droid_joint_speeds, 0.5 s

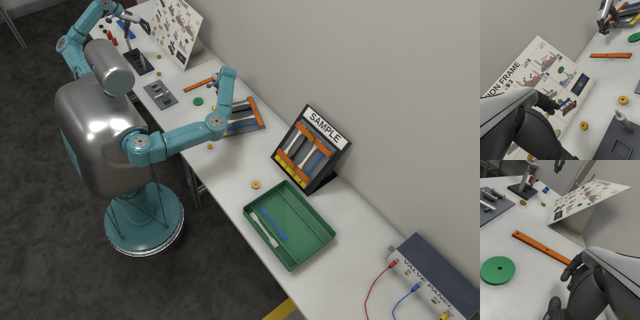R joints 93 12 -76 64 96 -62 -23, 598 37 46, -8 6 -99, 33 94 3, 18, tips 16 24 107, 17 70 108, 6 43 74. L joints -7 78 52 103 94 -88 -13, 428 503 172, 0 0 -100, -94 33 0, 96, tips 15 12 123, 21 -106 124, 4 -106 125. Torso joints 211. Base. Camera -35 -1043 1281, 32 45 -83, 81 -59 0

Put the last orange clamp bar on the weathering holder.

[0.00, -0.33, 0.09, -0.46, 0.17, -0.26, -0.62, 0.82, 0.000, 0.000, 0.000, 0.000, 0.000, 0.000, 0.000, 0.000, 0.000, 0.00, 0.00, 0.00, 0.00, 0.00, 0.00, 0.00, 0.00, 0.000, 0.000, 0.000, 0.000, 0.000, 0.000, 0.000, 0.000, 0.000, 0.000, 0.000, 0.000, 0.000]
